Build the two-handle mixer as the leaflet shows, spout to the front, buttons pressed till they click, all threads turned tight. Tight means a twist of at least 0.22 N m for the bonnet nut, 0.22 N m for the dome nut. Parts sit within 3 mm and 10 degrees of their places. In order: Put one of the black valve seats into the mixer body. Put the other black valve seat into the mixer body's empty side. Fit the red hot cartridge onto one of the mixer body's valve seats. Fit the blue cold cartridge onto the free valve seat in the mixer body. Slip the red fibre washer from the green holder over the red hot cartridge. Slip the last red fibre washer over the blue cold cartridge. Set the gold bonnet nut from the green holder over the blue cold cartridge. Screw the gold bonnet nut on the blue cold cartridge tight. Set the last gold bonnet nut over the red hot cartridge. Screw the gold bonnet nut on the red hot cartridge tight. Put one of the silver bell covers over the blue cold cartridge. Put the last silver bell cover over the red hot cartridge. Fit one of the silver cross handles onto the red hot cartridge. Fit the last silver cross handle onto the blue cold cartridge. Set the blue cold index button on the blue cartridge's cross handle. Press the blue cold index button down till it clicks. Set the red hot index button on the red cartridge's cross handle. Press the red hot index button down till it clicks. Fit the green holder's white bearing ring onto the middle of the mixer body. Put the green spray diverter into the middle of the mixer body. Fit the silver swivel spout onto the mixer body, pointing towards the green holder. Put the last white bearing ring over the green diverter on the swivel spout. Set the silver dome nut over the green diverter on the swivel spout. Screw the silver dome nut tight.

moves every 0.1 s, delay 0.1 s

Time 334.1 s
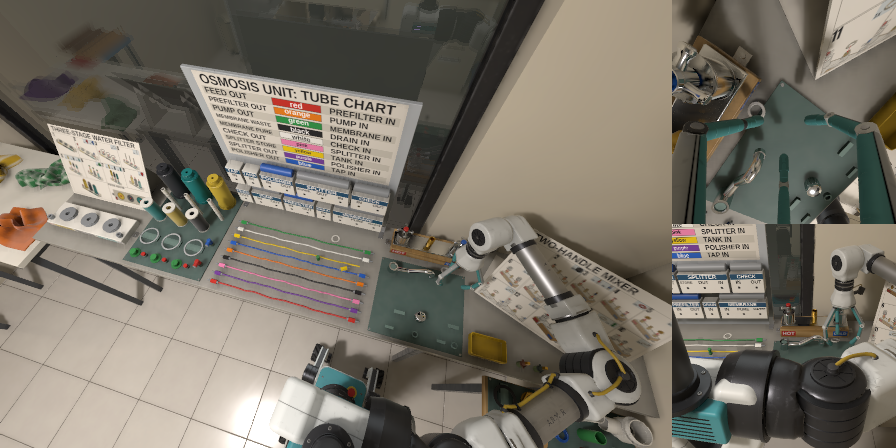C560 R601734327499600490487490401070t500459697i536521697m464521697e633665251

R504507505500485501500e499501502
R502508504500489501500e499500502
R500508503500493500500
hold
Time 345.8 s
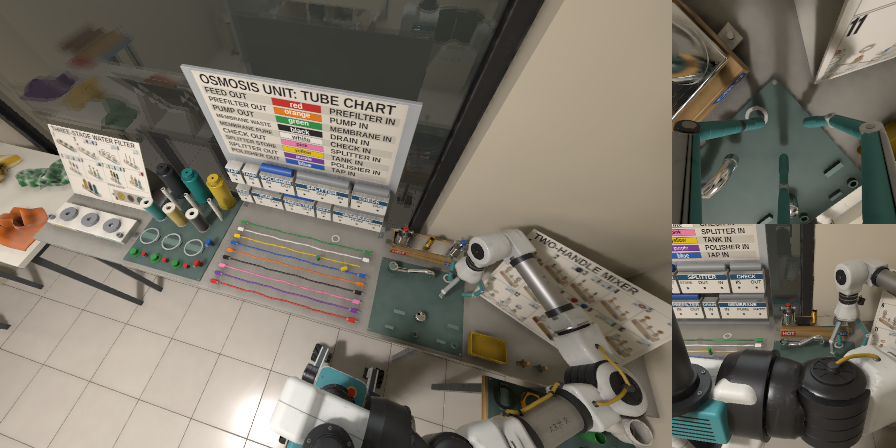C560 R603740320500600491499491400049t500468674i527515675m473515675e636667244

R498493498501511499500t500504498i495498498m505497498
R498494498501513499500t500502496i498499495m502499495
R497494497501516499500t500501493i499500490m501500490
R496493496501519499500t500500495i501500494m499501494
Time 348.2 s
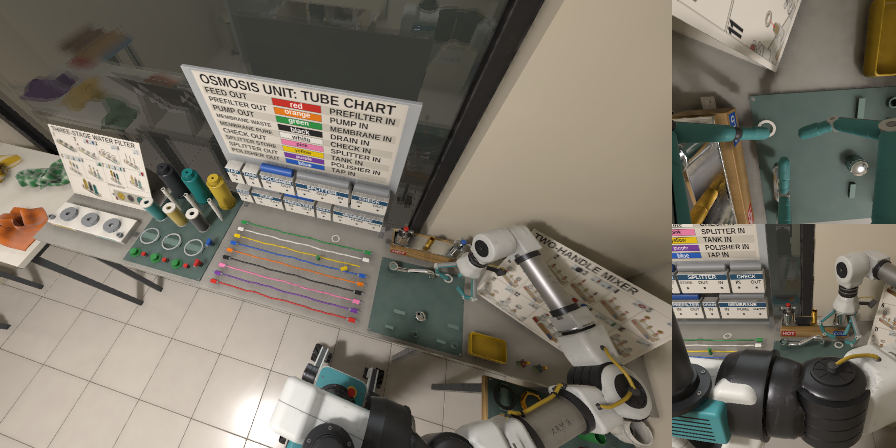C560 R602736326499600498419498441042t500473667i524514667m476514667e635666245

R501511516502522498500
R501514513502519499500
R500517508501515499500
R500518504501510499500
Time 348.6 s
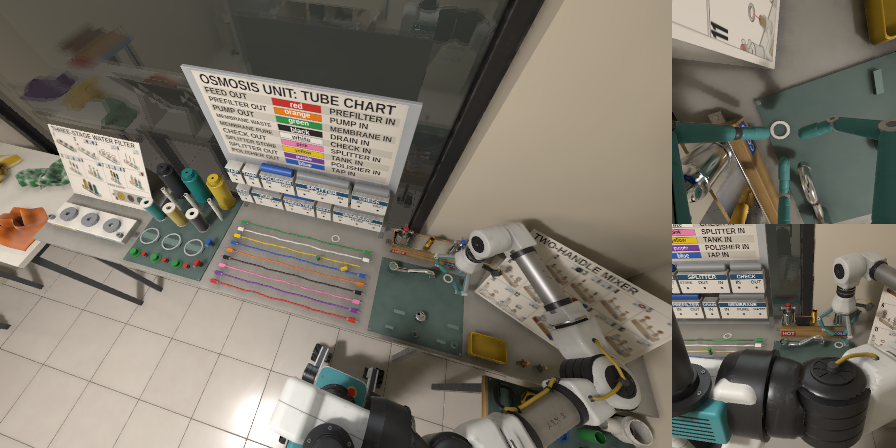C560 R603740331500600500407500462042t500473667i524514667m476514667e634668248

R498513501
R498507500501503500500
R499501499500501500500
hold
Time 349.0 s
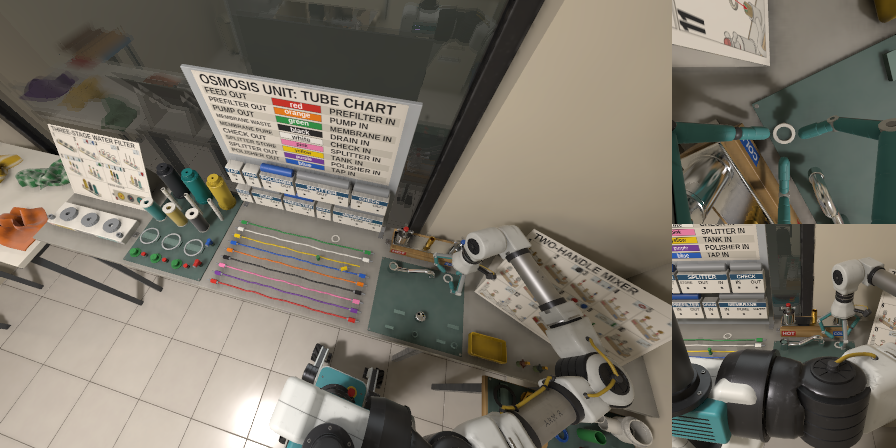C560 R603745332500600500405500469042t500473667i524514667m476514667e634670248

hold
hold
R498507499
R498515499
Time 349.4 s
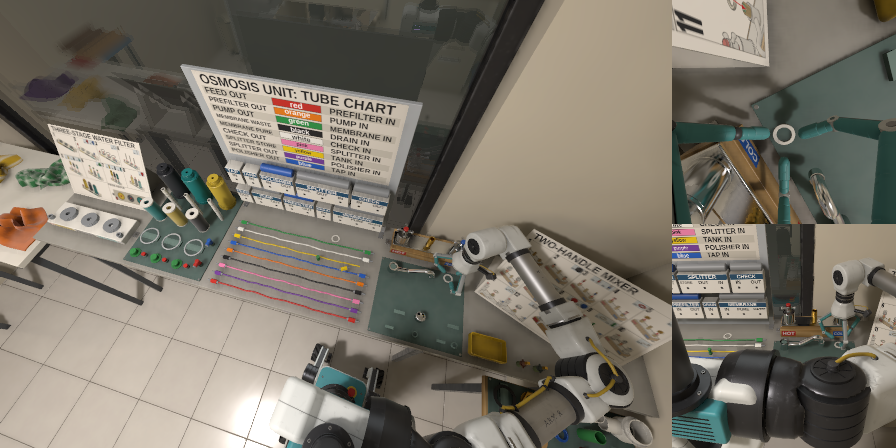C560 R603746332500600500405500469042t500473667i524514667m476514667e634670248

R498519499e500505499
R499516499
R499509500
hold
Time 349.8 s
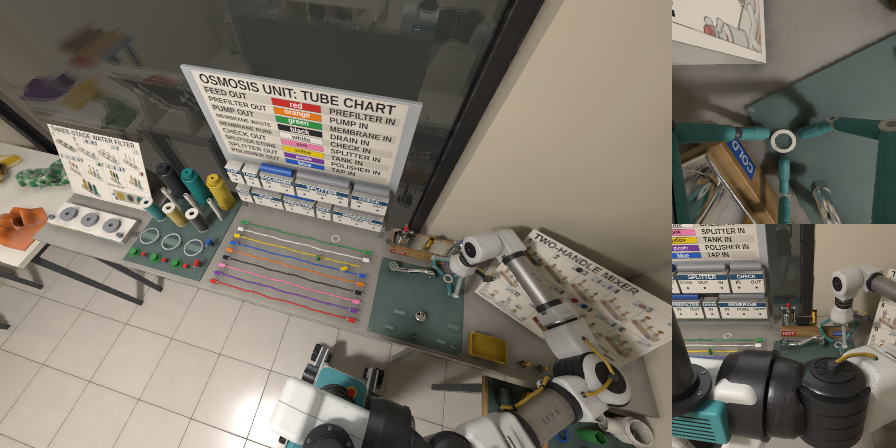C560 R603751331500600500405500469042t500473667i524514667m476514667e633671248

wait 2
R499501499
Rt500502500i498499500m502499500
R499502499t500504500i496498500m504497500
hold
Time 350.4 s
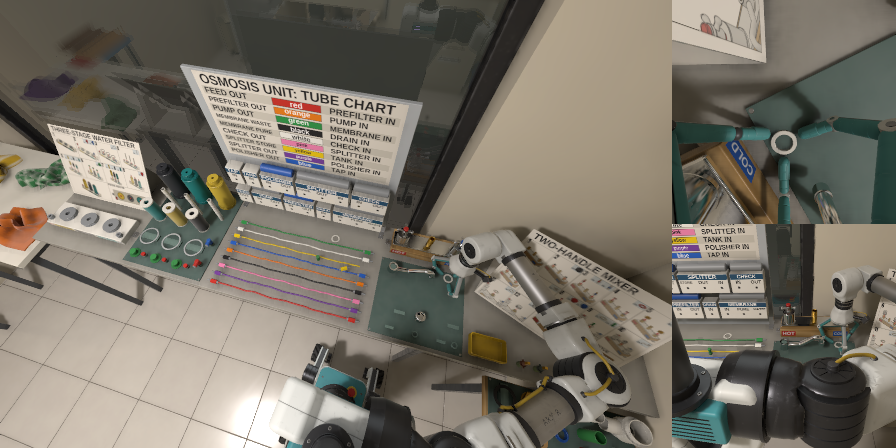C560 R603751332500600500405500469038t500475667i522513667m477513667e634671248

Rt500504501i496498500m504498500
R498501499t500504501i496498500m504498500
Rt500504501i496498500m504498500
Rt500504501i500500501m500500501
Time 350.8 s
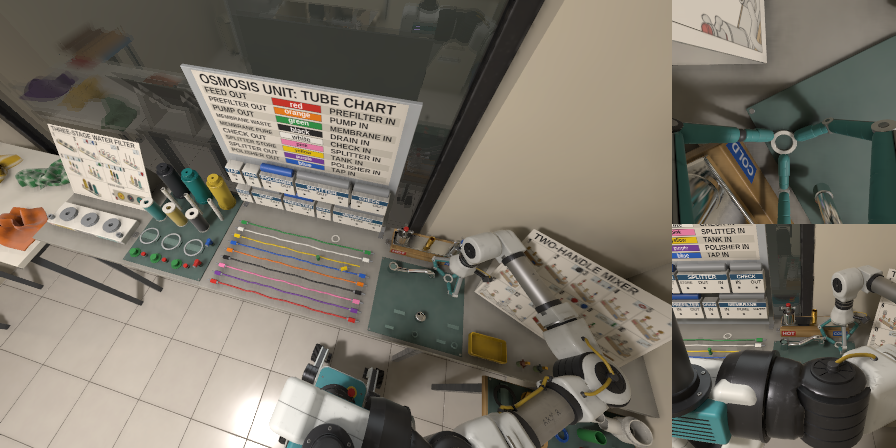C560 R603751332500600500405500469029t500480667i518511667m482511668e634671249

Rt500502499i496497498m504498498
R498502499t500502498i495497497m505497497
R498504499t500503498i494496497m506496497
R499506499
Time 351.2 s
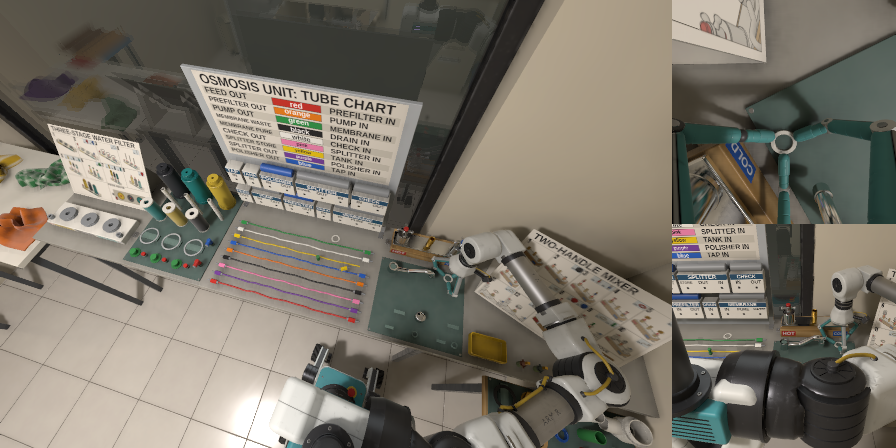C560 R603751332500600500405500469028t500480666i517510666m482510666e634671249

R499508499m506498499
R499511499500500500500
hold
hold
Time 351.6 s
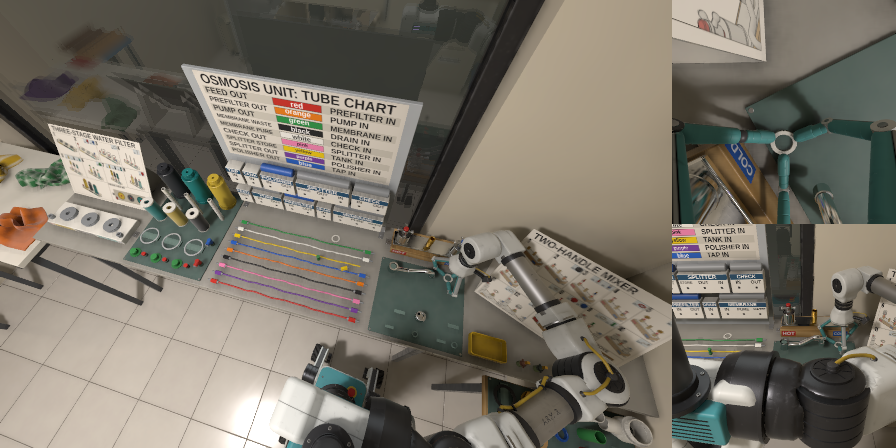C560 R603752333500600501405501469027t500481665i518510666m482510666e634672249

R499507498
R499503498
R499500498
R499497498
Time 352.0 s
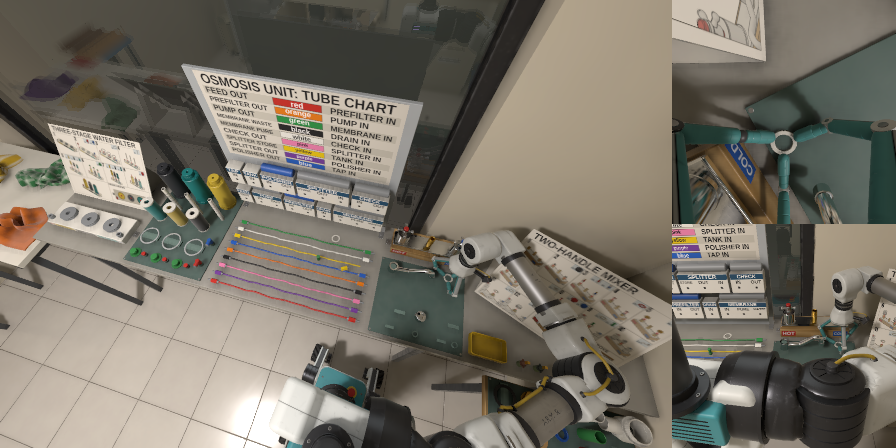C560 R603751332500600501405500469027t500481665i518510666m482510666e634672249

R499493498
R499491498
R499491499
Rt500505498i495497498m505497497
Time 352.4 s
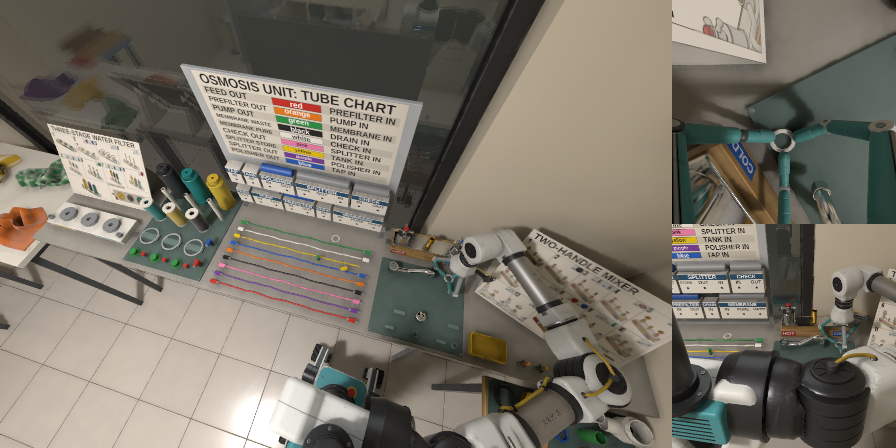C560 R603749332500600500405500469026t500481666i516510667m483510667e634671248

Ri494496498m506496497
Rt500506497i494496497m506495496
Rt500507497i493495496m507495496
Rt500508496i492495495m508494495
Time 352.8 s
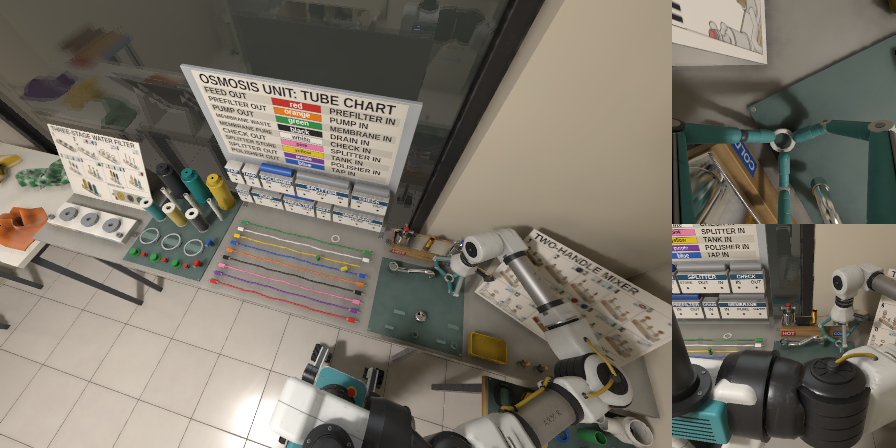C560 R603749332500600500405500469026t500481666i516510667m483510667e634670248

R498493500
R498484501t500509495i491494495m509493494
R492471504t500510495i490493495m510493494
R482459510m511492494
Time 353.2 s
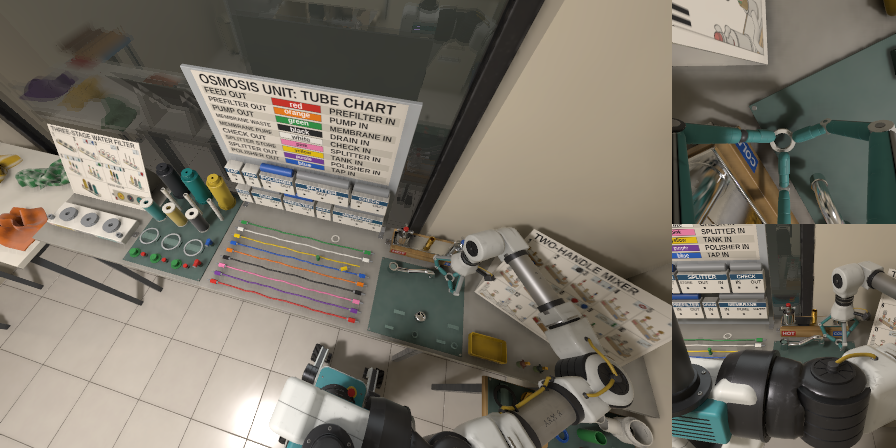C560 R602743332500600500405500469026t500481666i516510667m483510667e634669249

R472452520t500511494i489492494m512492493
R467452531
R468457542
R472463551
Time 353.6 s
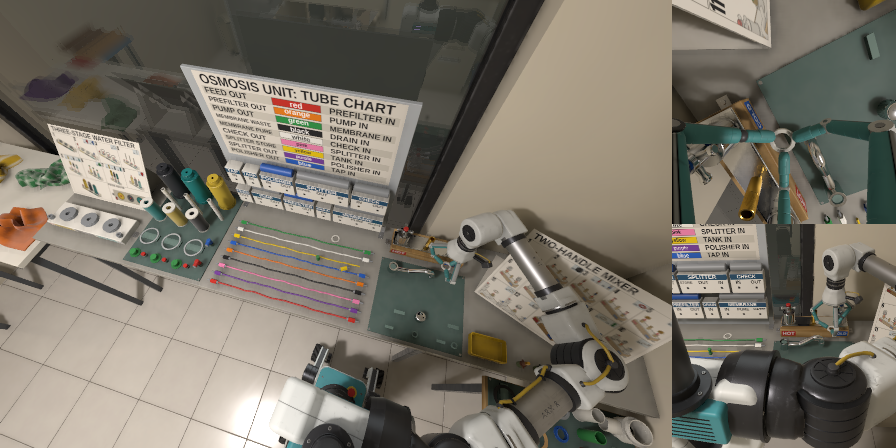C560 R594730341500600500405500469026t500481666i516510667m483510667e629664260

R477472554
R482480552
R487490541m511491493
R491501526
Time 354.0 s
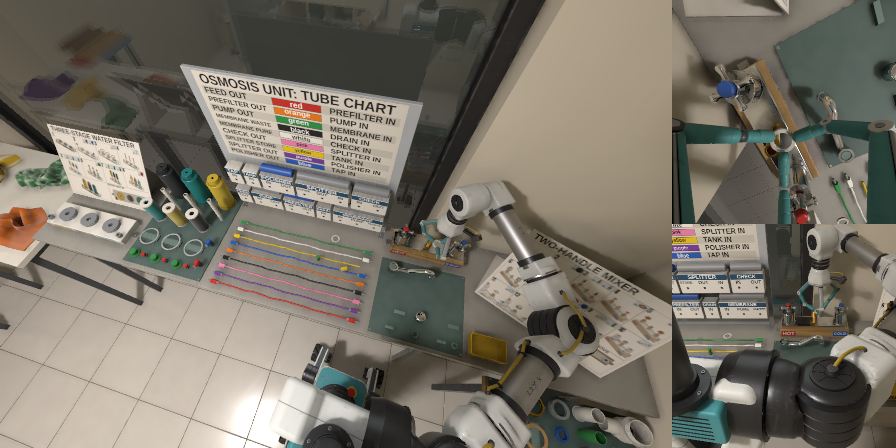C560 R588723357500600499405500469026t500481666i516510667m483510667e620661275

R495506513
hold
hold
hold
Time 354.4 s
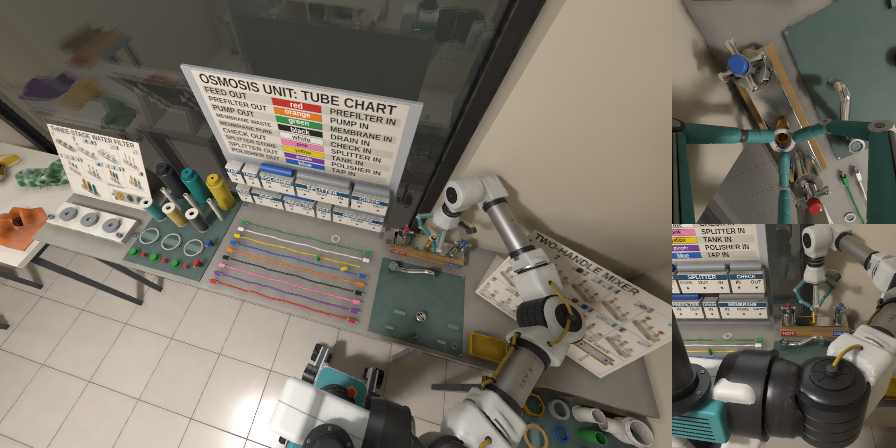C560 R587725361500600500405500469026t500481666i516510667m483510667e618661277

hold
R499502499
R500504500
hold
hold
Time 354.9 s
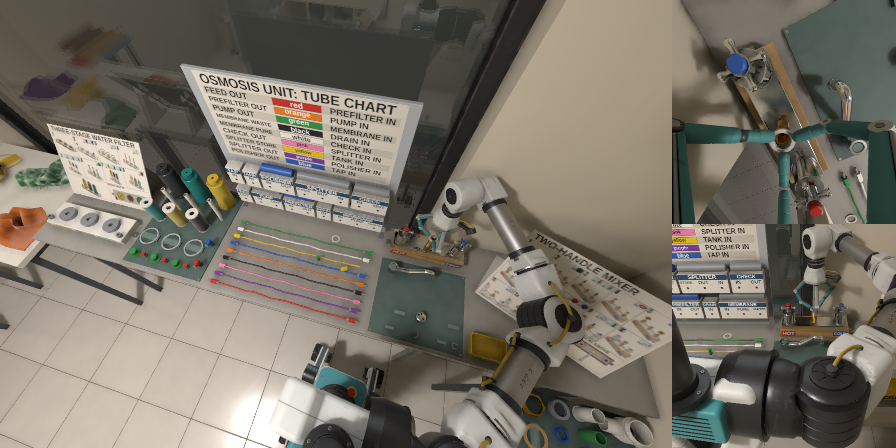C560 R587726361500600500405500469026t500481666i516510667m483510667e618662277

Rt500512494i489491494m511490494
hold
hold
hold
R498499499
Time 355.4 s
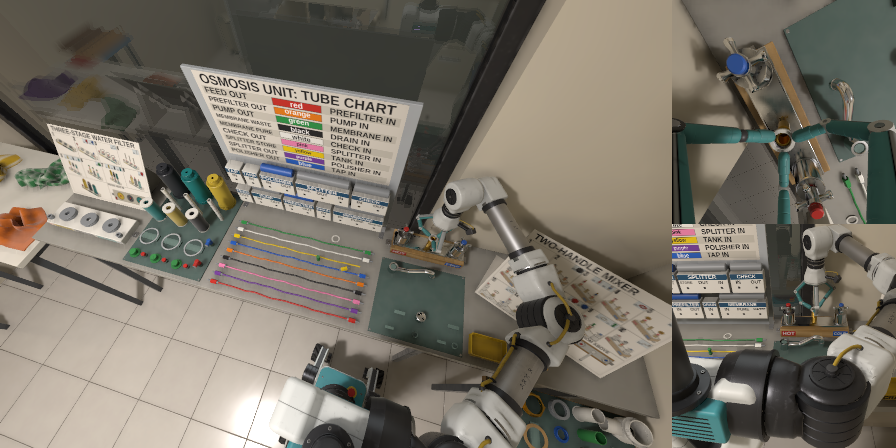C560 R587726361500600500405500469026t500481666i516509667m483510667e618662277

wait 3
R499500499
R499501499
R499502499
R498502499
R498502499
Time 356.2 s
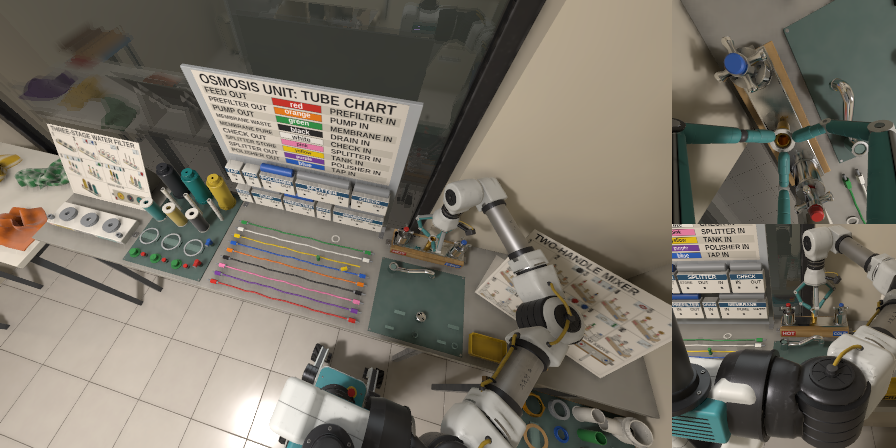C560 R587727361500600500405500469026t500481666i516509667m483510667e618662277

R499502499
R499503499
R499504499t500512493i490491494m510489493
R499505499
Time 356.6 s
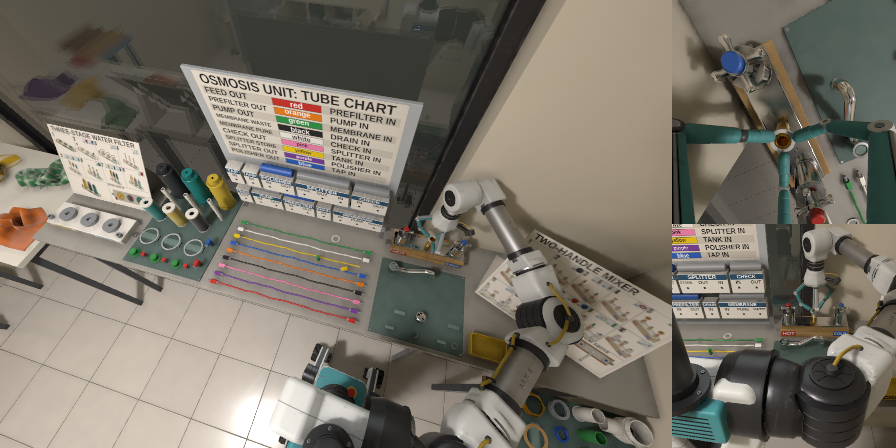C560 R587728361500600500405500469026t500481666i516509667m483510667e618663277

R499506499
R499506500
R499499499t500506498i488493493m513493493
hold
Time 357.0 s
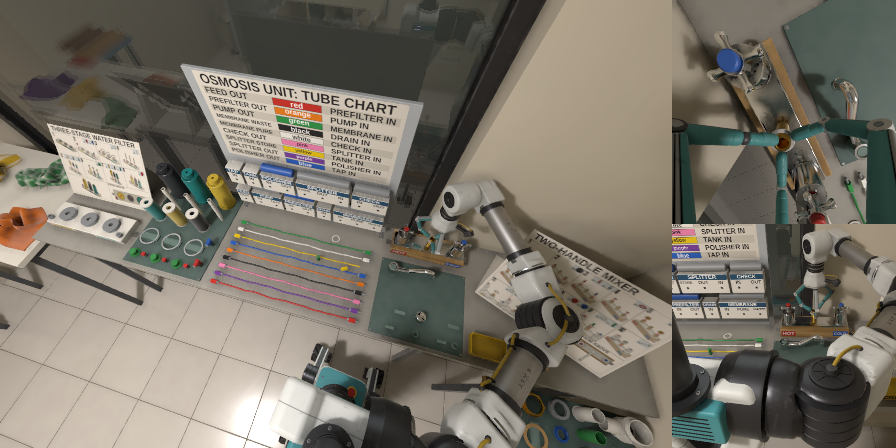C560 R587729361500600500405500469022t500486663i517507667m482507667e618663277

Rt500505499i487493493
Rm514493493
hold
Rm514493492
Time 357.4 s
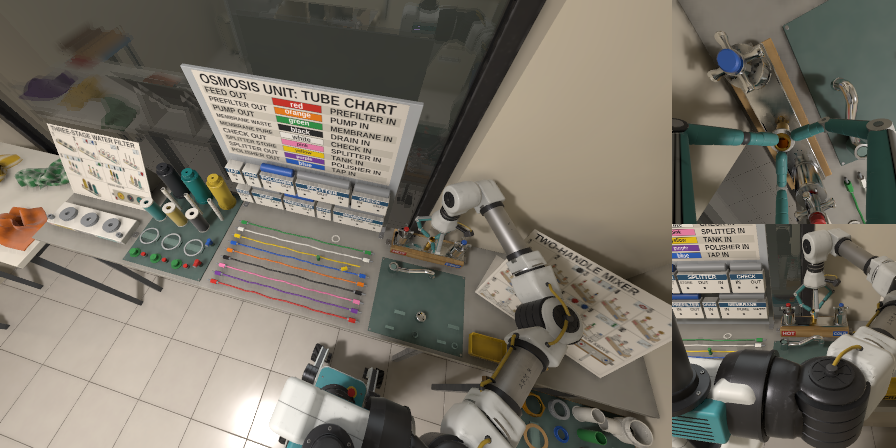C560 R587729361500600500405500469022t500486663i517507667m482507668e618663277

Ri487494493m514494492
Rt500505499m515494492
Ri486495492
Rt500502500i492497496m509497496
Rt500500499i499499500m501499500
R498499499t500499500i501500500m499500500
Rt500498500i502501500m498501500
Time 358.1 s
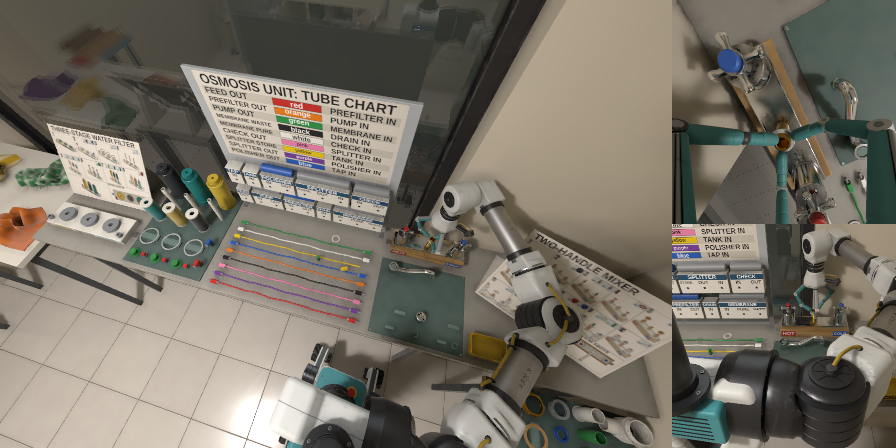C560 R587729361500600500405500469023t500485663i517507667m481507668e618663277

Rt500497501i503501500
Rt500496501i503502500m497502500
Rt500491502i505504500m496504500
Rt500489503i504504500m497504499
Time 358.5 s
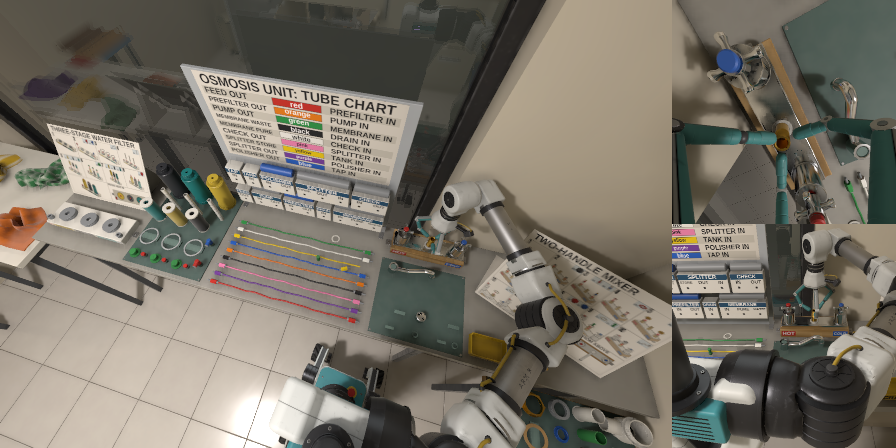C560 R587729361500600500405500469031t500480664i521509667m478509668e618663277

Rt500493503i503504500m498504499
hold
Rt500500501m500501500
R498491498
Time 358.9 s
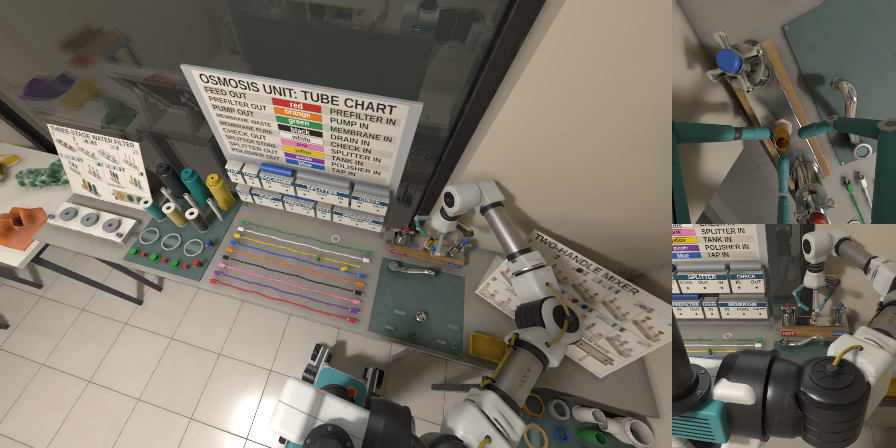C560 R587729361500600500405500469041t500473667i524513667m476513667e618663277

R496482495
R488474484
R477473472
R462479467
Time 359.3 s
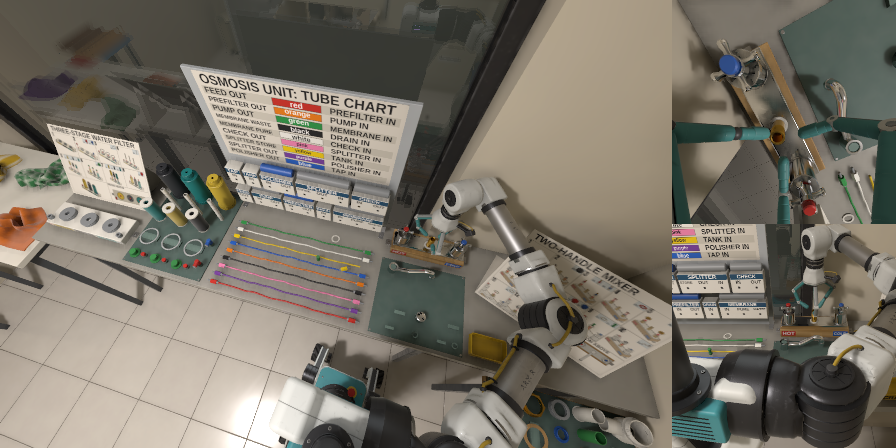C560 R584723357500600501405500469041t500473667i524513667m476513667e619661275

R450488469
R443498475
R443506480
R454509484
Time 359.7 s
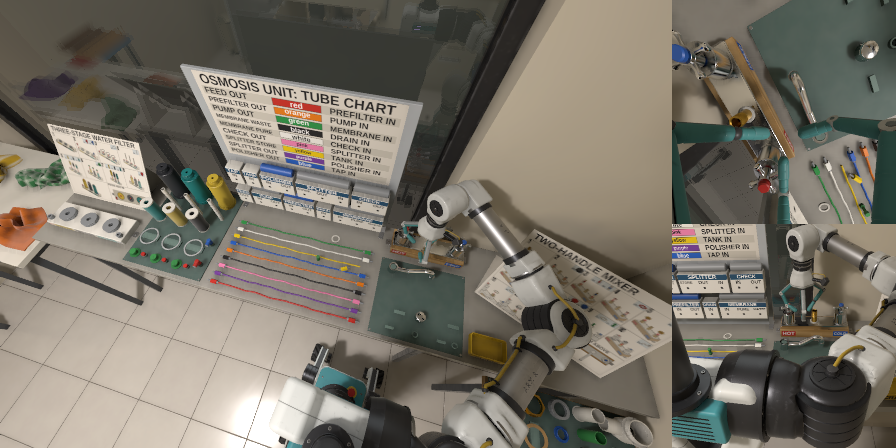C560 R568721348501600501405501469041t500473667i524513667m476513667e618661276

R467508487499501501500
R480505492
R490502495
R496500498500500500500
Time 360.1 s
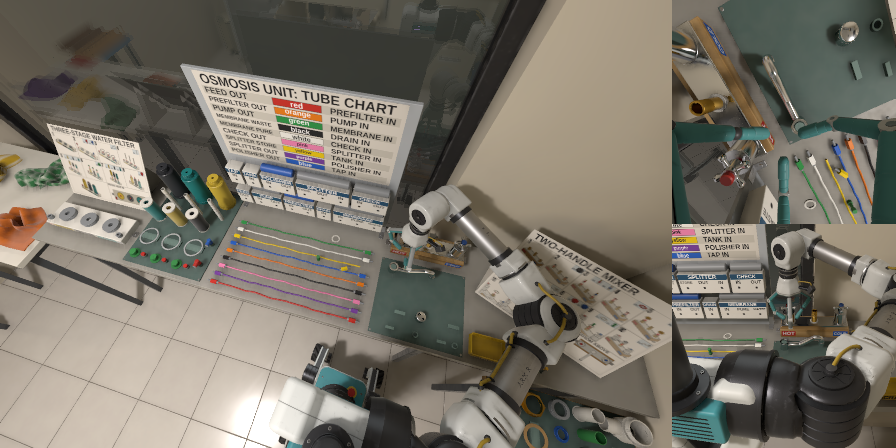C560 R559723345500600500405500469041t500473667i524513667m476513667e617663278

hold
hold
Rt500500501i500500501m500501501
Rt500493509i505503509m495504509
Rt500472524i522513524m478513524
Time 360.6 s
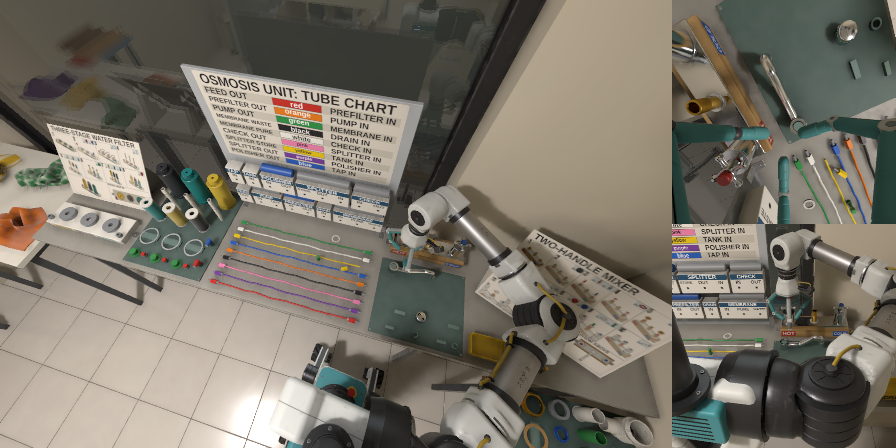C560 R559724345500600500405500469045t500471670i525514670m475514670e617663278

Rt500448530i544526530m456525530
Rt500443521i549528522m451528522
Rt500463508i530517509m470517509
Rt500483500i516509500m484509500
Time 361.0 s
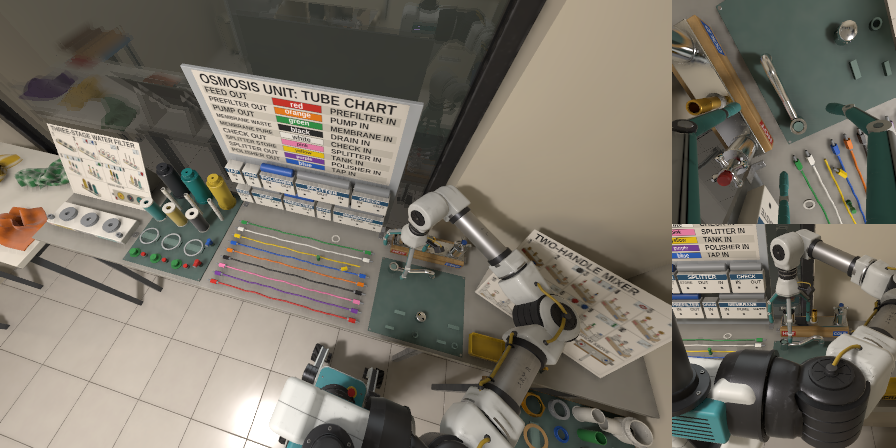C560 R559724345500600500405500469170t500406700i578545701m422545701e617663278

hold
hold
R493499500t500502500i498499500m502499500
R485499501t500508500i493496500m507496500
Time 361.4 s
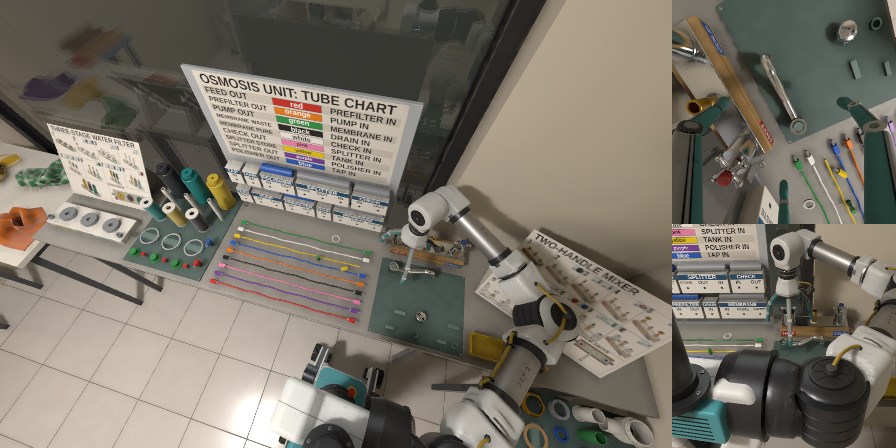C560 R559724345500600500405500469175t500404699i582547700m418547700e617663279

R474500502t500512500i490494500m510494500
R465500502t500512500i490495500m510495500
R459501503t500512500i490495500m510495500
R456501503t500512500i490495500m510494500
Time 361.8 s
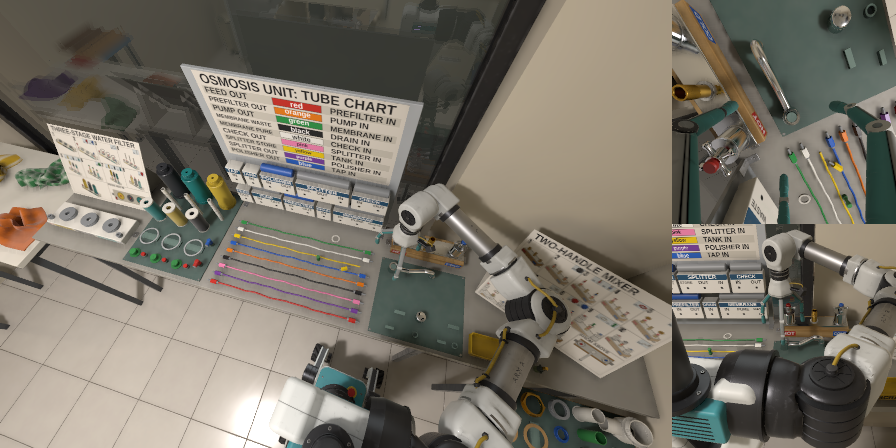C560 R548724346500600500405500469144t500422700i568539700m432539700e611663284

R454502504t500512500i490494500m510494500
R454502503t500512500i490494500m510494500
R453502503t500512500i490494500m510494500
R453502503t500512500i490494500m510494500
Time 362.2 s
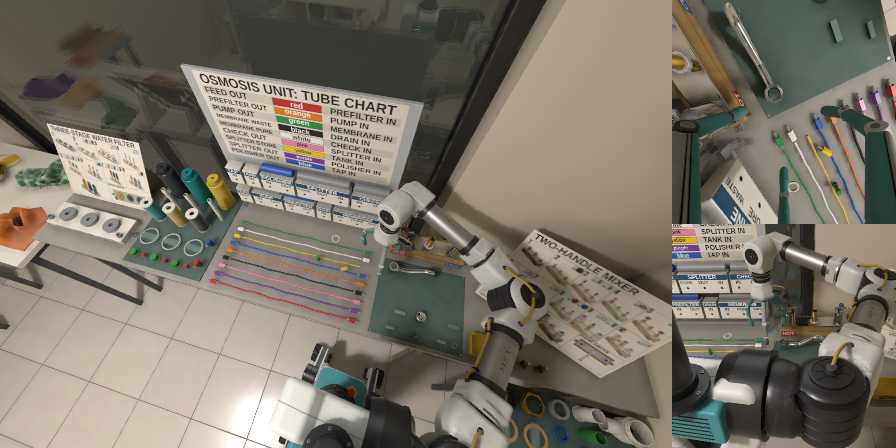C560 R534725348500600500405500469114t500437700i555532700m445532700e603664291

R453502504t500512500i490494500m510494500
R454502504t500512500i490494500m510494500
R454502503t500512500i490494500m510494500
R454503503t500512500i490494500m510494500
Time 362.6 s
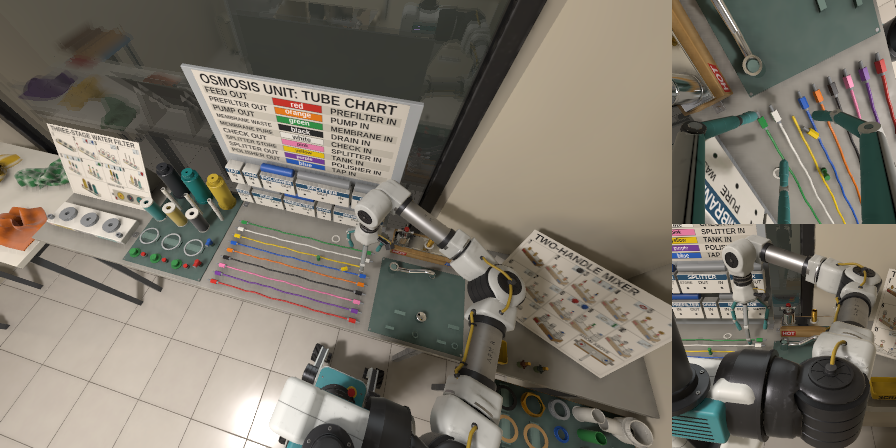C560 R519726349500600500405500469084t500453700i543525700m458524700e592664298

R453503503t500512500i490494500m510494500
R454503504t500512500i490494500m510494500
R454504504t500512500i489494500m511494500
R454504504t500512500i489494500m511494500
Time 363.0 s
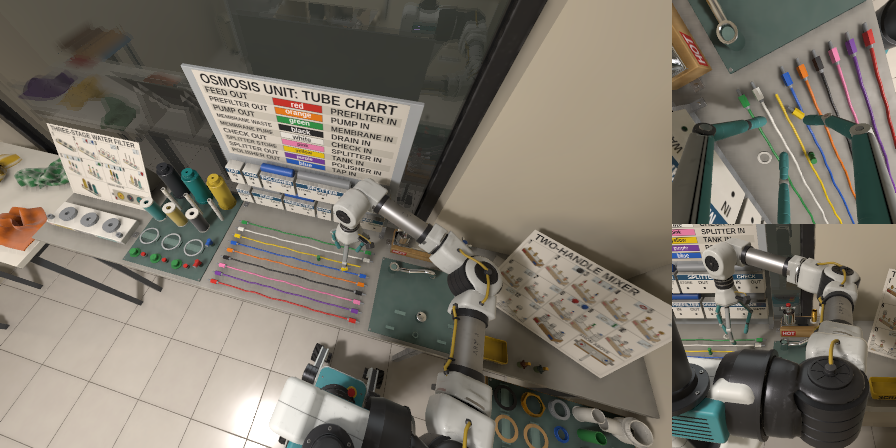C560 R507727350500600500405500469058t500467700i532518700m469518700e581664303

R454505503t500512500i489494500m511494500
R454506503t500511500i489494500m511494500
R457507503t500505500i495497500m505497500
R461508503t500503500i495497500m505497500
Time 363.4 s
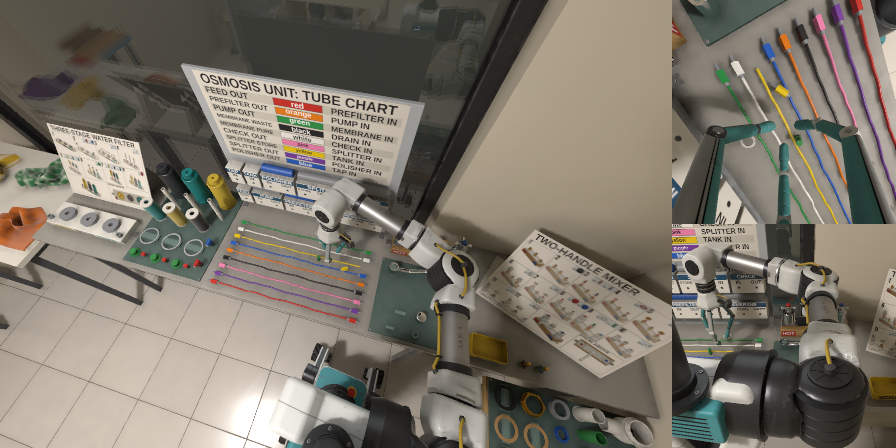C560 R491730352500600500405500469029t500480700i519511700m481511700e569665307

R468508502t500504499i496497499m504498499
R476509501t500510497i488493496m512493496
R485510500t500500501i499499500m501499500
R492510500t500497501m498501501
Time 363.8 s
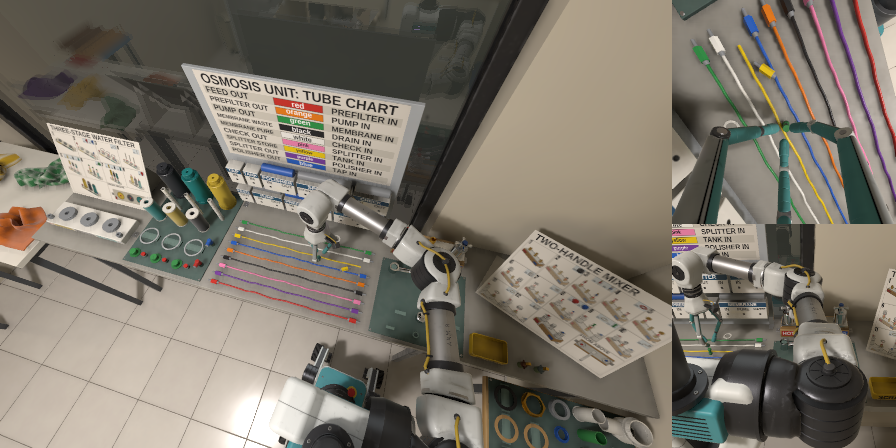C560 R484733353500600500405500469016t500485699i512507698m488507698e561666309

hold
hold
hold
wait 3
R500499499
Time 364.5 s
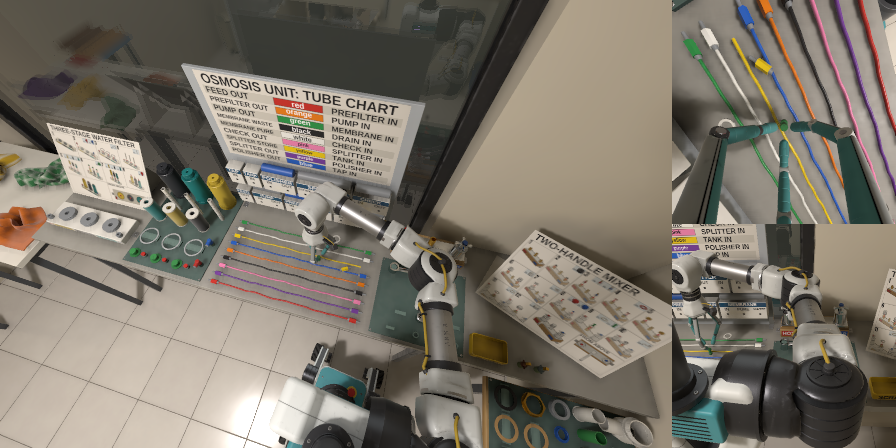C560 R483734353500600500405500469023t500482700i516509700m484509699e561667309

hold
hold
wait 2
R500506499
R500512498
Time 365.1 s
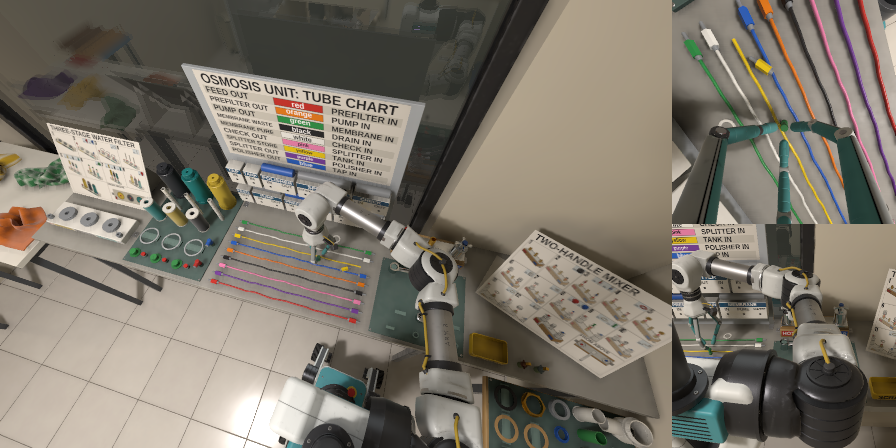C560 R484735353500600500405500469023t500482700i516509700m484509699e561667309

R500516498
R499515498
R499510499
hold
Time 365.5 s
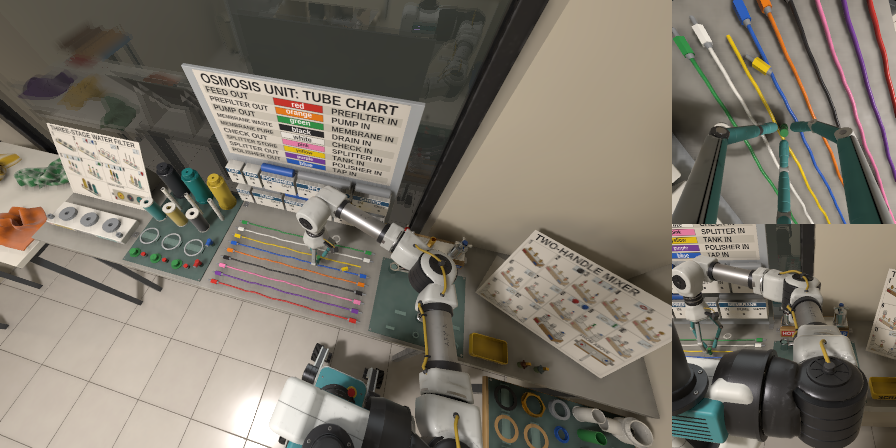C560 R484740352500600500405500469023t500482700i516509700m484509699e561670308

hold
hold
Rt500505500i496498500m504498500
hold
Rt500505500i496498500m504498500
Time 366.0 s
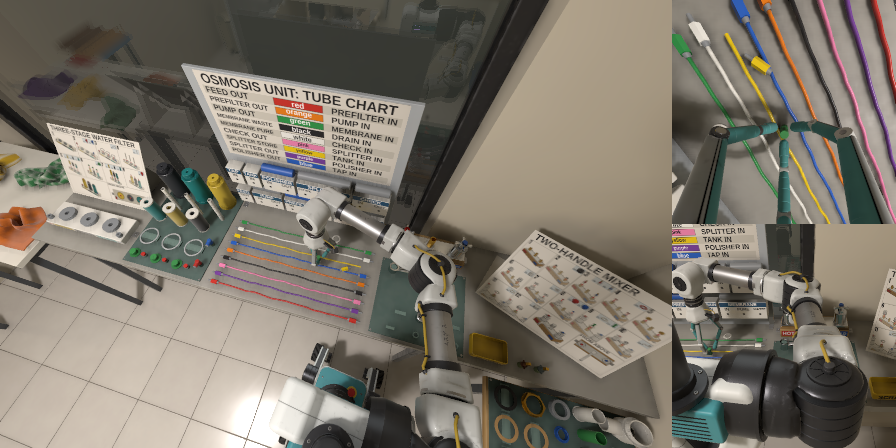C560 R484740352500600500405500469019t500485700i514508700m486508699e561670308

Rt500505500i496497500m504498500
Rt500505500i496497500m504498500
Rt500501500i495497500m504497500
Rt500503498i495497498m505497498
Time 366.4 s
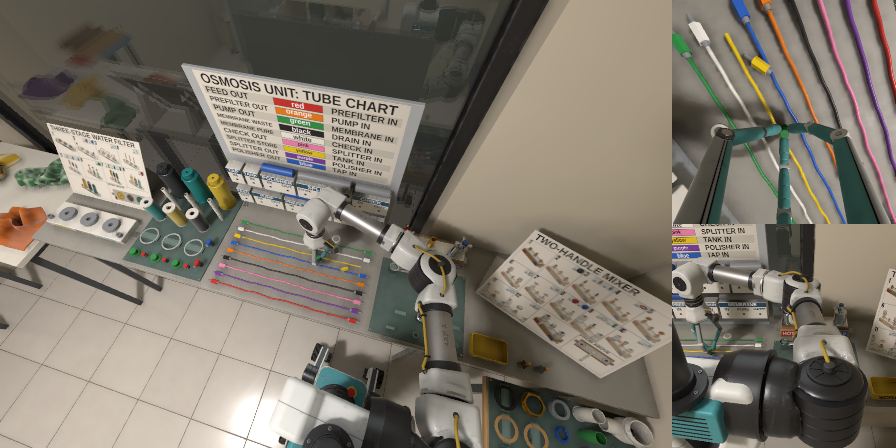C560 R484740353500600500405500469011t500489700i511506700m489507700e561670308

Rt500508496i490494495m510494495
Rt500509496i490495495
hold
Rt500507498i490494496m510494496
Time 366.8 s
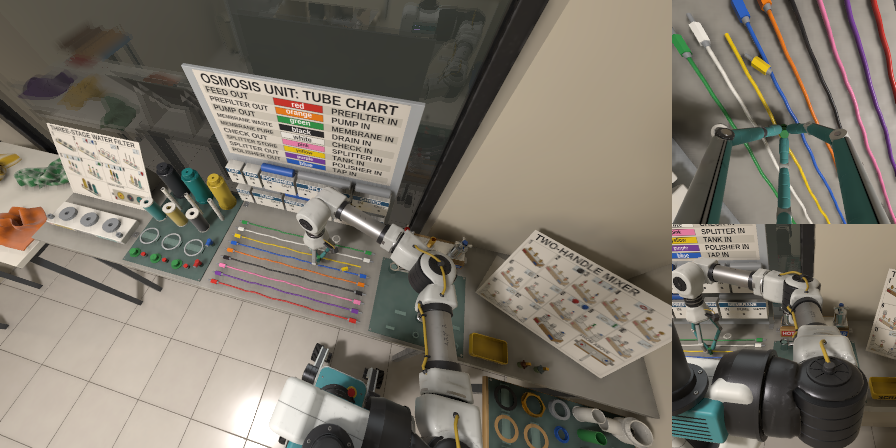C560 R484740352500600500405500469010t500490698i510506699m490506699e561670308

hold
hold
R499494499
R500488499
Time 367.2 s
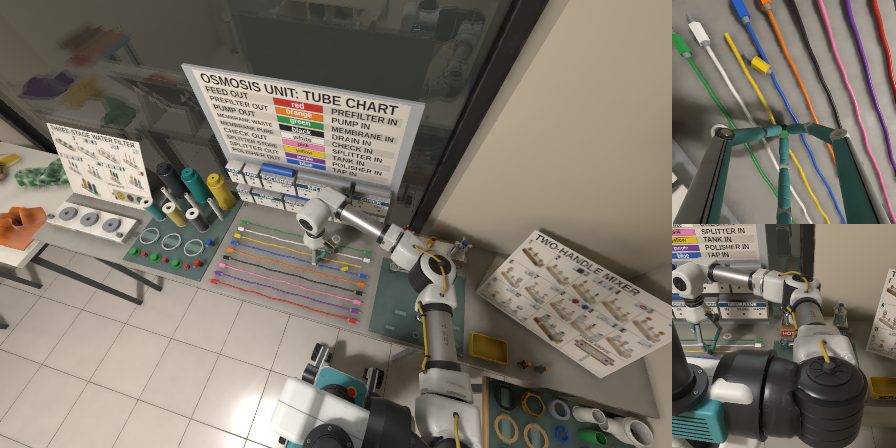C560 R484740352500600500405500469010t500490699i510506699m490506699e561670308

R509477499500503500500
R520469499500507501500
R538465497500511501500
R552466495499514501500
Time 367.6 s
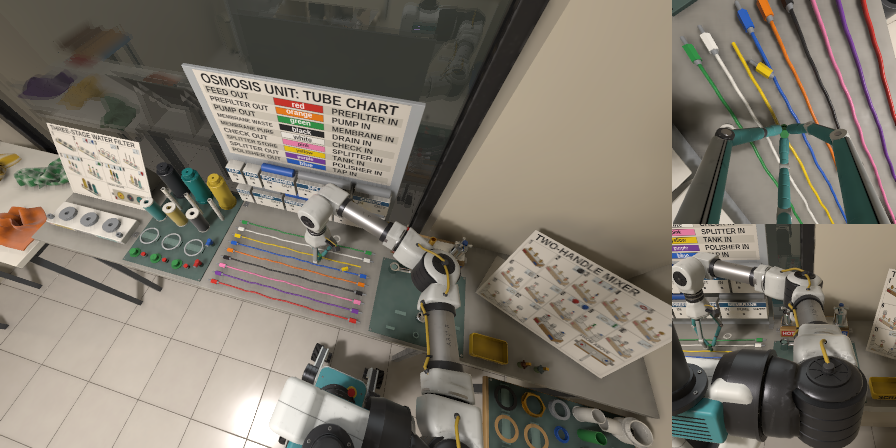C560 R489731352499600500403499475010t500490699i510506699m490506699e567666308

R563470494499515501500
R567474494499515502500
R569477496499514501500
R569479497499514501500
